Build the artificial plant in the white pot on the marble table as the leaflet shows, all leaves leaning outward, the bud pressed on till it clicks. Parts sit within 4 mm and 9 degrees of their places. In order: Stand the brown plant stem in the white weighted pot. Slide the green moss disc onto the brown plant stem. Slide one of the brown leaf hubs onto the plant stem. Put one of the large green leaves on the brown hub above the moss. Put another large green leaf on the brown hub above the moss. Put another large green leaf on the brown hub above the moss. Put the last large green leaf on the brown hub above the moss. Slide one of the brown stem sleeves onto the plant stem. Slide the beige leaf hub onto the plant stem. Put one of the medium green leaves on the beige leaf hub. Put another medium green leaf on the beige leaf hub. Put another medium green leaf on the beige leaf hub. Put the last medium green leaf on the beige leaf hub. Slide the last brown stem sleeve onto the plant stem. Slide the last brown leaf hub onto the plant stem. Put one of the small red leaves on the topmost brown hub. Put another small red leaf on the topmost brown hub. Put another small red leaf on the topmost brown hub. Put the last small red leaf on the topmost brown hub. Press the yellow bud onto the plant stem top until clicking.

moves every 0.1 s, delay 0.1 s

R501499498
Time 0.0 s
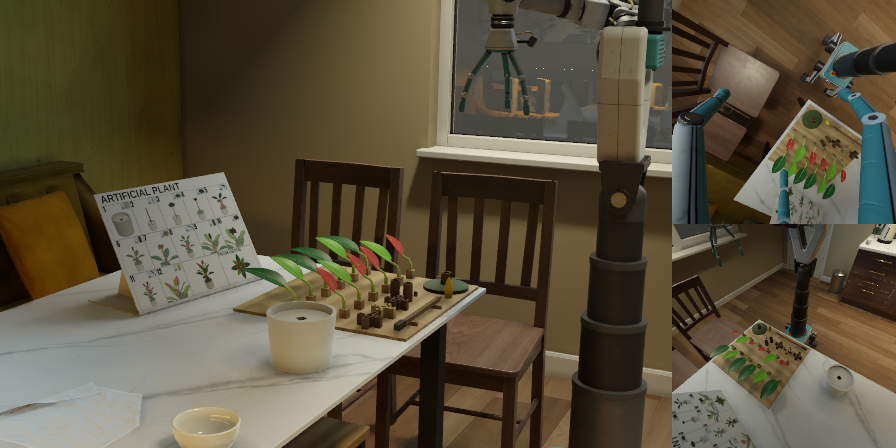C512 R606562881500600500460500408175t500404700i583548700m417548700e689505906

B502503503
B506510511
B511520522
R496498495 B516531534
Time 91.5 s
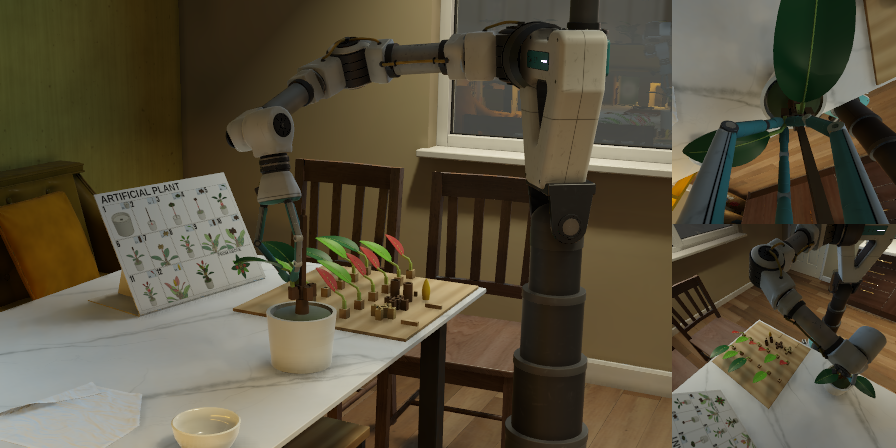C512 R480627706515596478599485503003t500493699i508504699m494504699e511529795

R502501499
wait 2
Rt500506498i493494497m504498499
Rt500501500i499499500m501500500
Rt500499500i501500500m499500500
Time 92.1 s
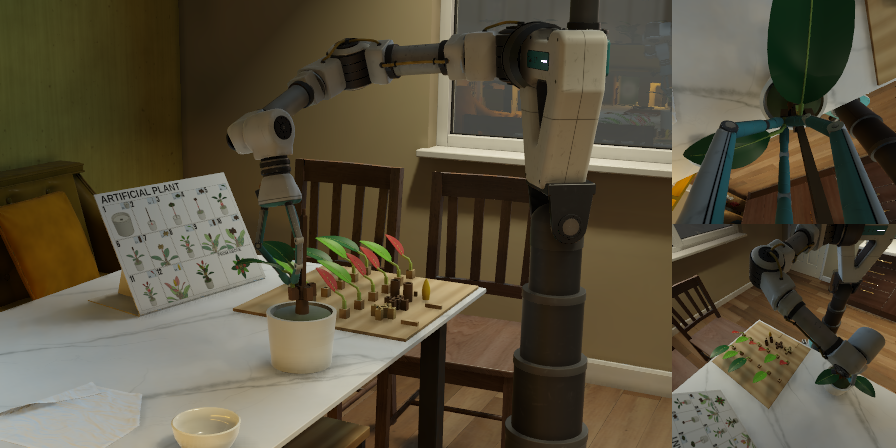C512 R480628706515596478599485503004t500492699i508504699m493504699e511529795

Rt500499500i502501500m499501500
Rt500498500i502501500m498501500
Rt500498500i502501500m498502500
Rt500497500i502501500m498501500
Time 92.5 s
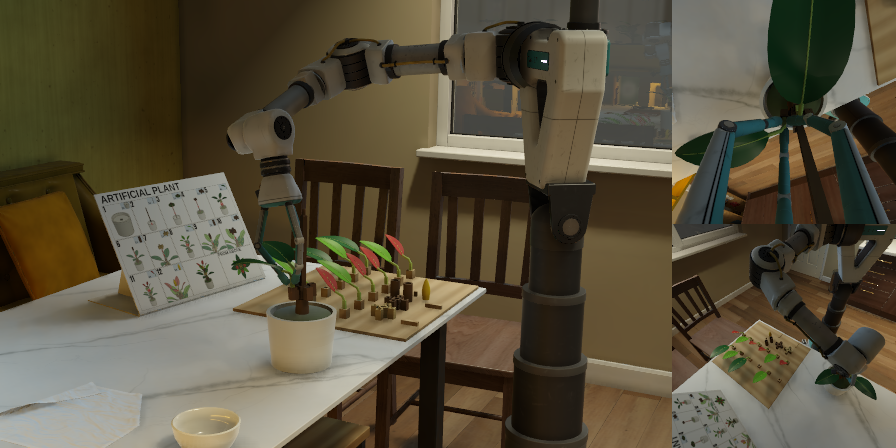C512 R480628706515596478599485503009t500489700i510506700m491506699e511529795

hold
hold
hold
R501497499
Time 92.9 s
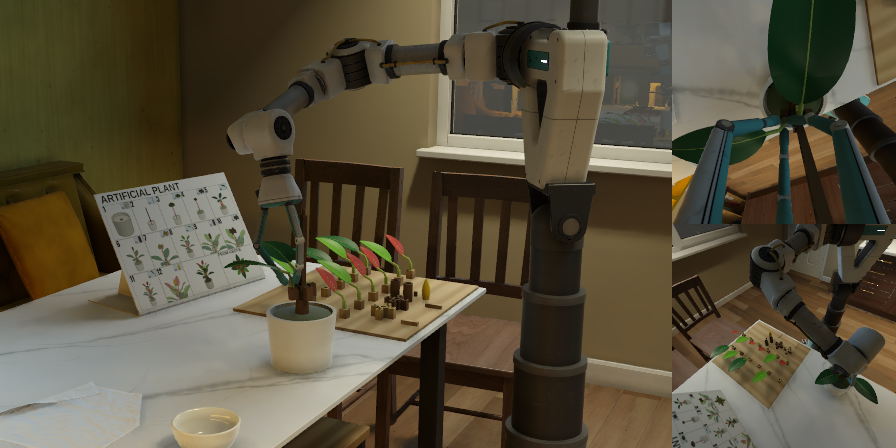C512 R480628706515596478599485503012t500487700i511506699m490506699e511529795

R501493500i501501500
R500488502
R499484505
R496481507
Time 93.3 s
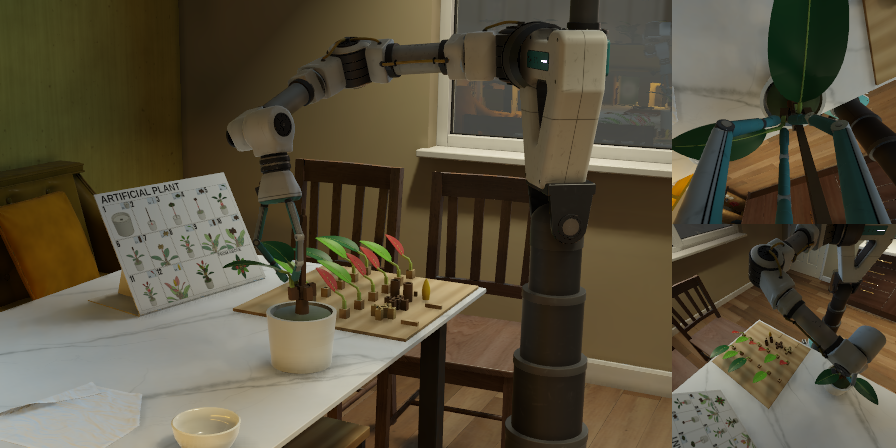C512 R480626707515596478599485503013t500487700i512507699m490506699e511528795

R491478510t500499500m499500500
R485474514m498501500
R478467521500501500500
R472462528501503500500
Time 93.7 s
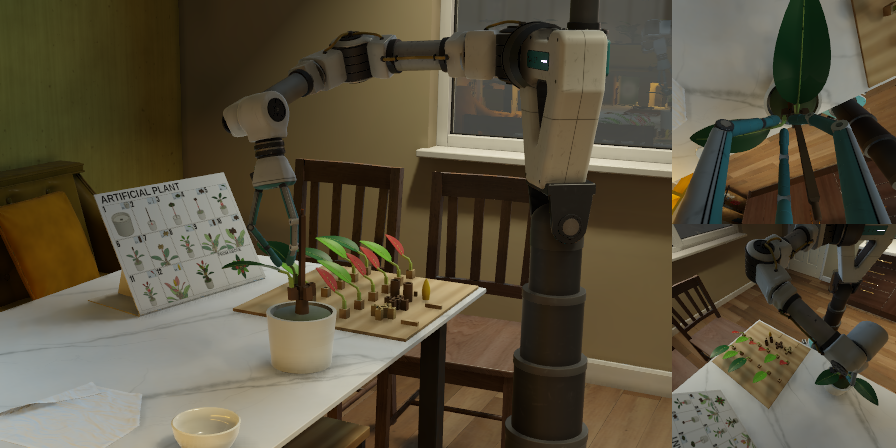C512 R475617712515596478599485503015t500486700i512507699m489507699e513525799

R469459538501507500500
R470462546501510499500
R472467554501513499500
R477474560501514499500e519488526
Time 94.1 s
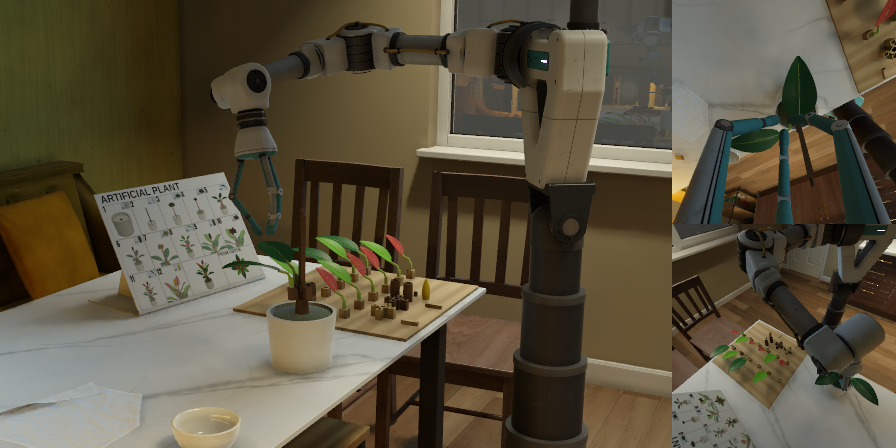C512 R464604726514596478599484493015t500486700i512507699m488507699e516520805

R481480564502514499500
R486486567502514499500
R491492569502514500500
R496498570501514500500
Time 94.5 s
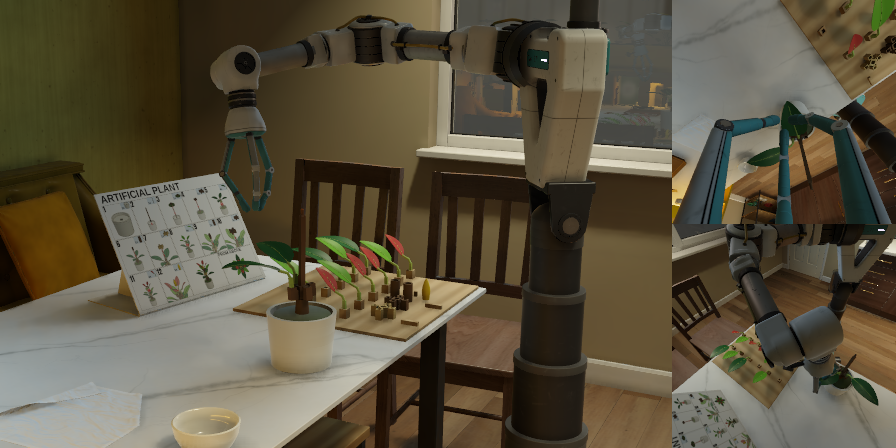C512 R458599746511597477596484479015t500486700i512507699m488507699e522517812

R500503570501514500500
R504506570501514499500
R508510569501514499500
R512512568501514499500
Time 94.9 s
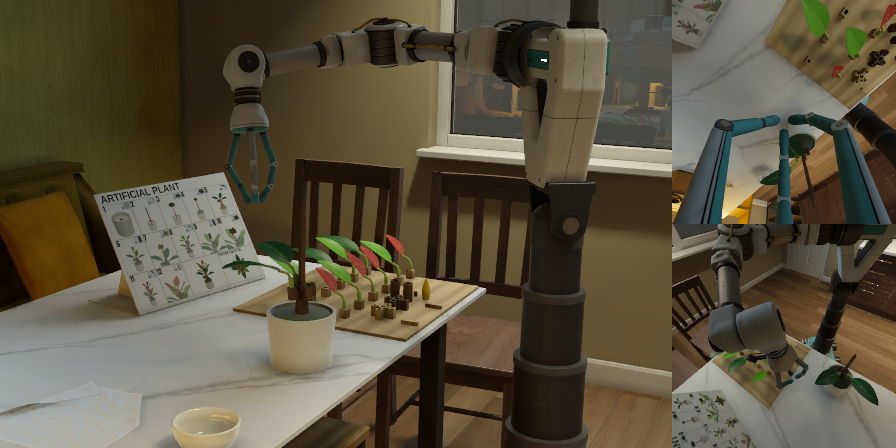C512 R458601773508597476590483461015t500486700i512507699m488507699e534519825

R517515566501514499500
R520516565500514499500e534505524
R524518564500514499500
R527520562500514499500
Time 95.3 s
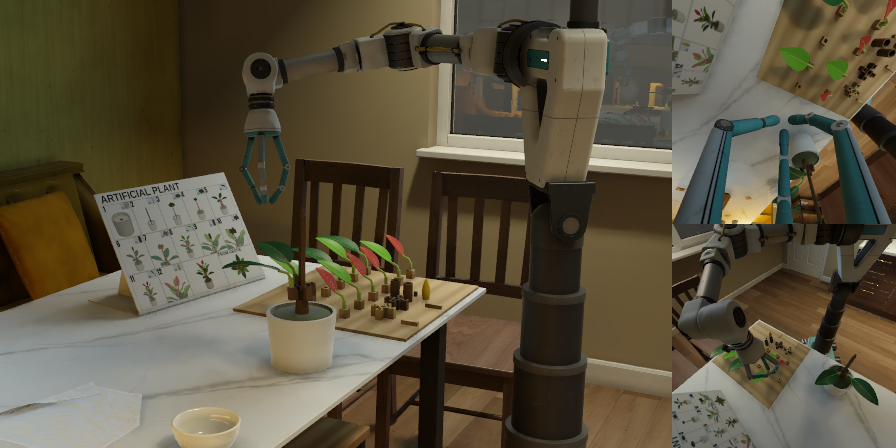C512 R463607796505597475582482446015t500486700i512507699m488507699e546521834

R530521560501514499500
R533523559501514499500
R536523557500514499500
R538524555500514499500
